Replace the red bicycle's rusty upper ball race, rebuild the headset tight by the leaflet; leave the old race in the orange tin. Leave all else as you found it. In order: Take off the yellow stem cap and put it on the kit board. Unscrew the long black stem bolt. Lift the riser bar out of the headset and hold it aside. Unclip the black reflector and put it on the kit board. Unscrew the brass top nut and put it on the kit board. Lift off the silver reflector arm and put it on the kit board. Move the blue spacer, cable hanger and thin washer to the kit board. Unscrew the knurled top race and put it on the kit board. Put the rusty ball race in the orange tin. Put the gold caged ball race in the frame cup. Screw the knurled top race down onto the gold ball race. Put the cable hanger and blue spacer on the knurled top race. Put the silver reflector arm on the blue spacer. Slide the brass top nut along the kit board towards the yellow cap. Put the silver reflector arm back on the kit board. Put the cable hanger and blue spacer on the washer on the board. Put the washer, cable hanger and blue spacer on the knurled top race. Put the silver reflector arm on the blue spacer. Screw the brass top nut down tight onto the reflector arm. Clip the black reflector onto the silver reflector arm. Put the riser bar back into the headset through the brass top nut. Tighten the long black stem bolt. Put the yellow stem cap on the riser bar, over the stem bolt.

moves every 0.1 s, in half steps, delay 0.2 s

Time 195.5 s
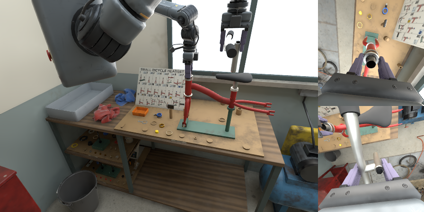C530 R568540424500600500594500467061e533458358 L536583475500600500533500595044e474490510

L496450500e488458493
L478450503e477466513
L452456504e463456524
L422476507e448456540
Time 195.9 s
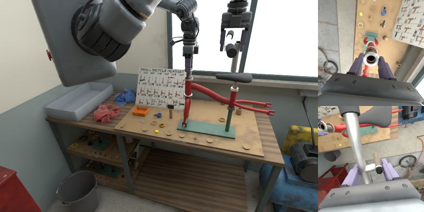C530 R568540424500600500594499467061e534458358 L535572475500600500533500594044e471480510

L402502508e444476554
L404534508
L418560504
L448586502
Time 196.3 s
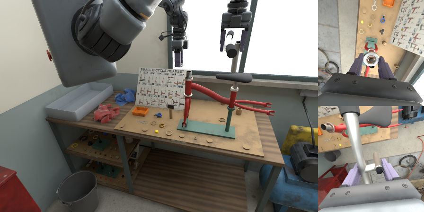C530 R568540424500600500594500467061e533458358 L517570477501600500533499594044e460475520

L478602501
L496608500
L500608500
L502610500500500500500
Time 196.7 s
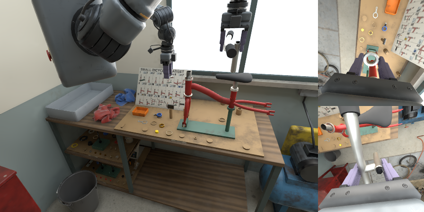C530 R568540424500600500594500467061e533458358 L507589478500600500533500594044e463488525

L504610500
L504610500e523572487
L504610500e521570485
L504608500e511586488
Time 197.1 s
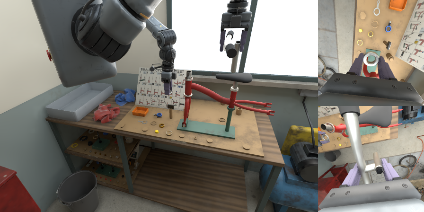C530 R568540424500600500594499467061e533459358 L508614477499600500533500594044e468505523

L504608500e502592490
L502610500e499594486
L502608500e493594484
L502604500e489592479
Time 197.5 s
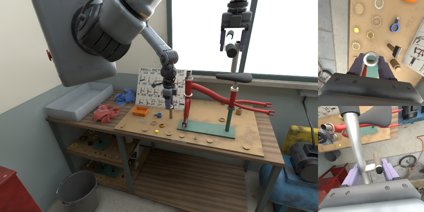C530 R568540424500600500594499467061e534458358 L508638477499600500533500594044e470525519

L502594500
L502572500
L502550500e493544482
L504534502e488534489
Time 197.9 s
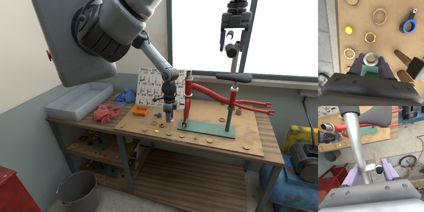C530 R568540424500600500594499467061e533458358 L508660477499600500533500594044e469541514

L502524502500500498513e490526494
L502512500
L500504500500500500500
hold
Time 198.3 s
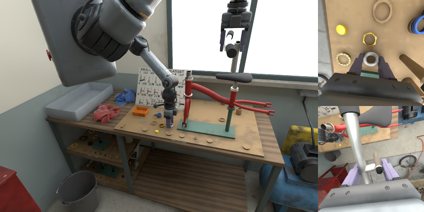C530 R568540424500600500594499467061e534458358 L508668477500600500533500594044e467547512

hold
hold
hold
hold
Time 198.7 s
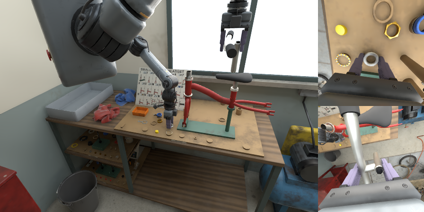C530 R568540424500600500594500467061e534458358 L508668477500600500533500594044e467547512

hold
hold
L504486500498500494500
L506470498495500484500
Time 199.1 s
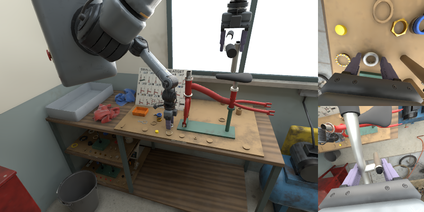C530 R568540424500600500594500467061e534458358 L508668477500600500533500594057e467547512

L506454500491500476500
L506444500489500471497
L510436498489500467500
L510434498487500467500e447466562
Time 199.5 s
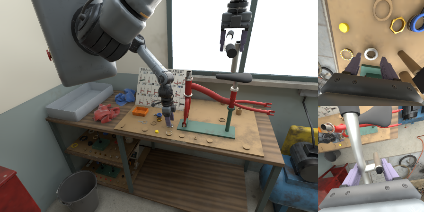C530 R568540424500600500594500467061e534458358 L509658477516599494533500594057e460542524

L510434500487500467500e443468558
L510434502488500465500e438474553
L510432502488500465500
L510432504487500467500
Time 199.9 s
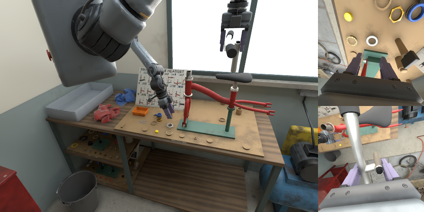C530 R568540424500600500594500467061e534458358 L512644477540590486533500594054e447535537

L510432504490500466500
L510432504490500466500e437492529
L508434504488500465497e439492525
L510432504488502465500e433504519
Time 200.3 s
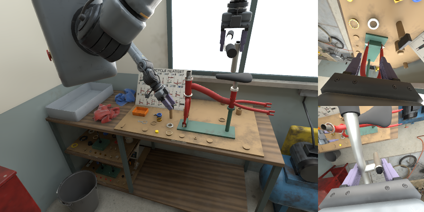C530 R568540424500600500594500467061e534458358 L513629478561576479532500595054e433532545

L508432504488502465500
L508430506488500465496
L508430506490500466500
L508430506490500466500
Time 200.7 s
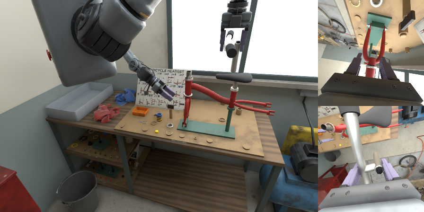C530 R568540424500600500594500467061e534458358 L515613479578556473533500594050e419533548

L506428504488500465500
L506430504488500465500e476506501
L508430504488500465500
L512430503490502466496
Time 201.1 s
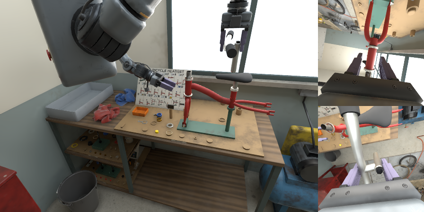C530 R568540424500600500594500467061e534458358 L516597481590532469532500595050e411534549

L528434495490502466500
L548440490489500469495
L571460479491500478500
L583482474495500488500e577524479
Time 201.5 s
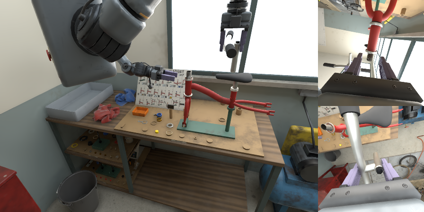C530 R568540424500600500594500467061e534458358 L522583480594507467533500594045e412538548

L571494475498500494500e571516479
L549498482
L522502491
L506502498500500500500
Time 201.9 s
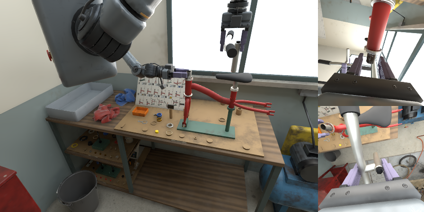C530 R568540424501600500594499467061e534458358 L537580475594500467533500594045e426542544

hold
hold
hold
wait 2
L502504500
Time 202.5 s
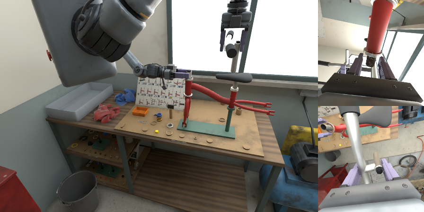C530 R568540424500600500594500467061e534458358 L537580475594500467533500594045e427542544

L502510500
L500510498
L500510498
hold
hold
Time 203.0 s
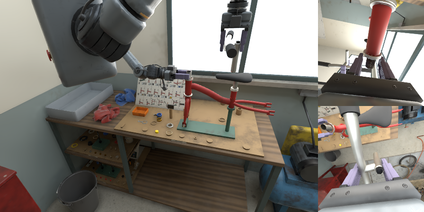C530 R568540424500600500594500467061e534458358 L538582475594500467533500594045e427543543

L500502502500500500497
hold
hold
L500502500500500502497
hold
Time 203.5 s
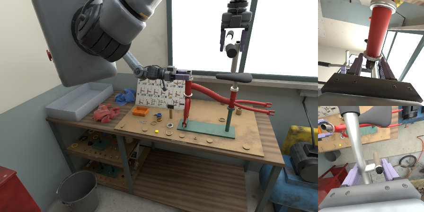C530 R568540424500600500594500467061e534458358 L538582475594500467533500594042e427544543

hold
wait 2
L500498500
L500494500
L502490500
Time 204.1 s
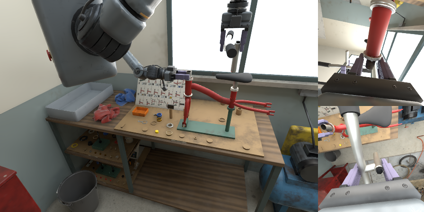C530 R568540424500600500594500467061e534458358 L538582475594500467533500594041e427543543

L502484500
L500472500
L500460500
L502452502
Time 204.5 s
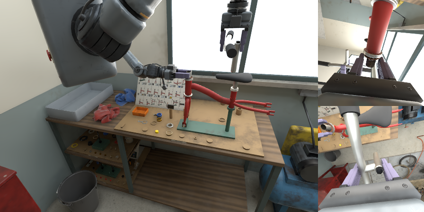C530 R568540424500600500594500467061e534458358 L538579475594500467533500594041e426542544

L498448502e493468514
L481448511502500504500
L459454526504500510500
L434478541507500516500
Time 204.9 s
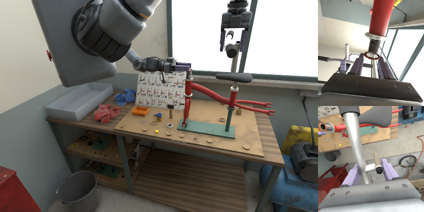C530 R568540424500600500594499467061e533458358 L536568476594502467533500594041e423535547

L416502550507500522500
L408514554507500524500e383446511
L408520554509502524500
L410530552509502524500
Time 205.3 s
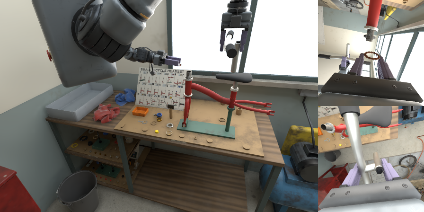C530 R568540424500600500594500467061e534458358 L519566486593518468532500595041e400523552

L412544552509500526500
L418560548509500528500
L428574545509502528500
L438588539511502529500
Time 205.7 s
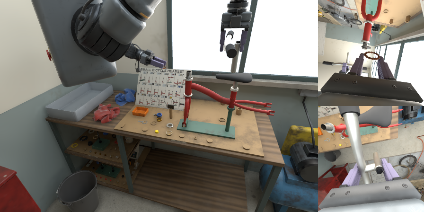C530 R568540424500600500594500467061e534458358 L499575497588538470533500595041e376517548

L444596534511500529500
L447596532509500528500
L446598534509500528500
L446598534511500529500
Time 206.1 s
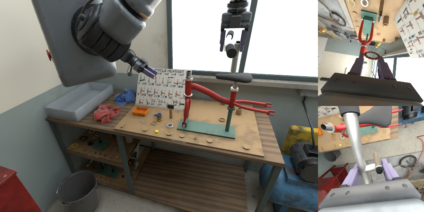C530 R568540424500600500594500467061e534458358 L486596505577557473533500594041e371517546

L447596532511500529500
L447596532509500528500
L447596532509500526500
L447596532509500526500
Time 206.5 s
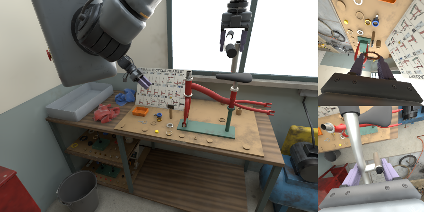C530 R568540424500600500594500467061e534458358 L474617513563574477533500594041e373519547

L451596528509500524500
L463598520507500518500
L477594513505500512500
L490576506
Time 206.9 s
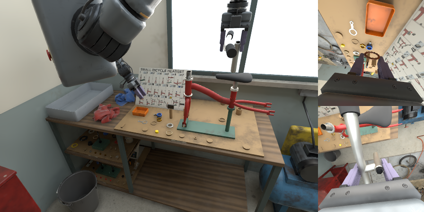C530 R568540424500600500594499467061e534458358 L464639519550585482533500594041e381524548

L498552502
L500526502
hold
L502500500
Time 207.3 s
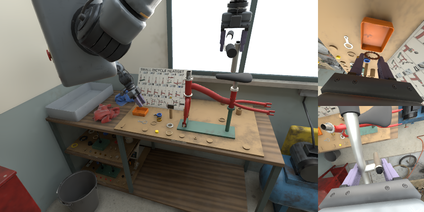C530 R568540424500600500594499467061e534458358 L462651519547586483534500594041e387530549

L502500500500498502500
hold
L502498500500500500500
hold
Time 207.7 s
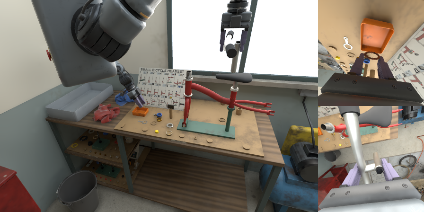C530 R568540424500600500594500467061e534458358 L463651519547587484533500594041e388530549

hold
hold
L502520500500500500490
L504540500500502500490
L504544498500502500490
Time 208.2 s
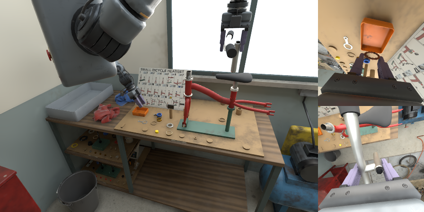C530 R568540424500600500594500467061e534458358 L463653519547587484533500594041e388531549

L504538500e516528495
L500530502e506528492
L498522500500500500510e504520494
L500512500500500500506e506508498
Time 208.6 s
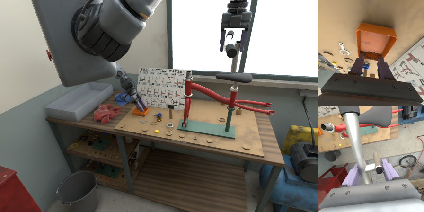C530 R568540424500600500594500467061e534458358 L463661519547587483534500594040e392537548

hold
hold
hold
hold
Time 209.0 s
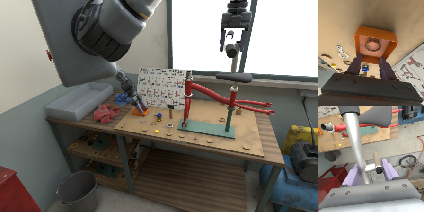C530 R568540424500600500594500467061e534458358 L463663519547587483534500594051e393538548

hold
hold
L500478500
L502454498
L513440487502498504500
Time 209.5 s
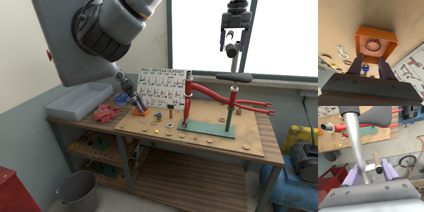C530 R568540424500600500594499467061e534458358 L463661519547587483534500594046e392537548

L526438465504498508500
L543458442505500512500
L551484426505500516503e576516505
L558496418505500518500e604524501
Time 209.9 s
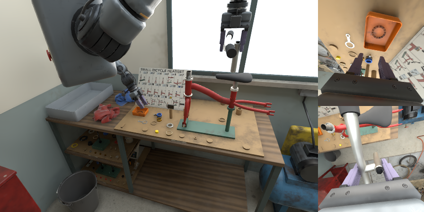C530 R568540424500600500594500467061e534458358 L468649512542590486533500594046e392533549

L558498420507500518500
L556500420507500518500
L554500420505500518500
L556498420505500520500e630526458
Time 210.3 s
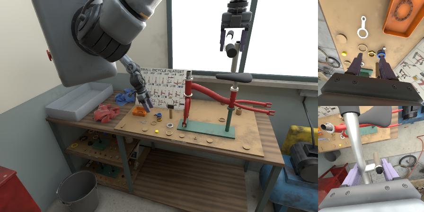C530 R568540424500600500594499467061e534458358 L480649494530595490533500594049e416539547

L556498420507500520500e633522444
L556498418507500518500e625522431
L554500418507500518503e618520421
L556506422507500520500e608520409
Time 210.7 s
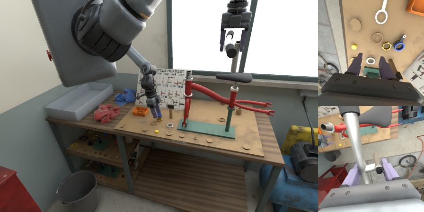C530 R568540424501600500594499467061e534458358 L492648477516599494533500594049e443545535

L555514426507500518500e594520402
L545534440505500514500e570524409
L532550457504500510500
L515552481502500506500
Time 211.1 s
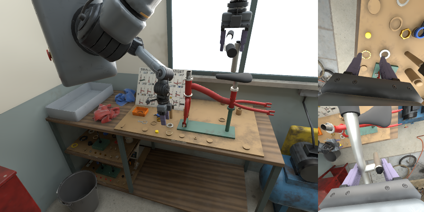C530 R568540424501600500594499467061e534458358 L503652461503600499533500594052e463550515

L504542494
L500524502
hold
hold
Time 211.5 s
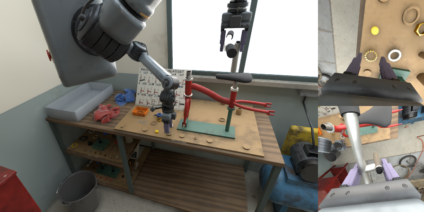C530 R568540424500600500594500467061e534458358 L505661458500600500533500594052e465554508

hold
L502500500
L502500500
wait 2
L504510500
L508518498
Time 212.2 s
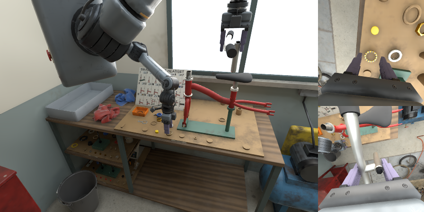C530 R568540424500600500594500467061e534458358 L505661458500600500533500594052e465554508

L506520498
L504518500
hold
hold
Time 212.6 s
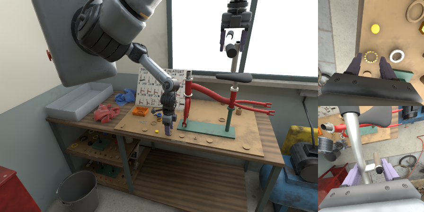C530 R568540424500600500594499467061e534458358 L506665458500600500533500594052e465556505

hold
L502500500500500500497
hold
hold
L500500500
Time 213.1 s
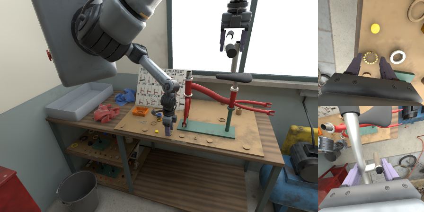C530 R568540424500600500594500467061e534458358 L506666458500600500533500594052e465556505

L500500500500500500497
hold
L500500500500500500497
hold
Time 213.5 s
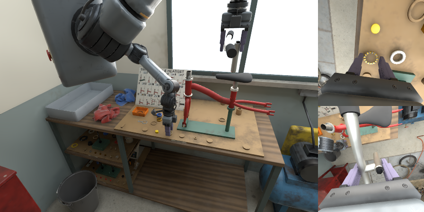C530 R568540424500600500594500467061e534458358 L506666458500600500533500594046e465557505

L502500500500500500497
hold
L502500500500500500497
hold
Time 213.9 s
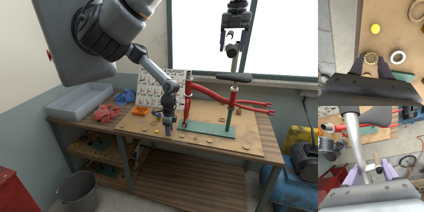C530 R568540424500600500594500467061e534458358 L506666458500600500533500594041e465557505

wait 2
L500476500
L500448502
L502422506e507458532
L502404510e508448536
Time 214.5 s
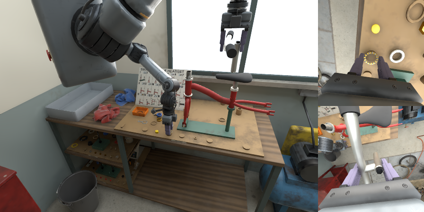C530 R568540424500600500594500467061e534458358 L506660458500600500533500594041e465554508

L501396512e504448538
L499394514e508434536
L497392516e519408531
L499392516e523386525
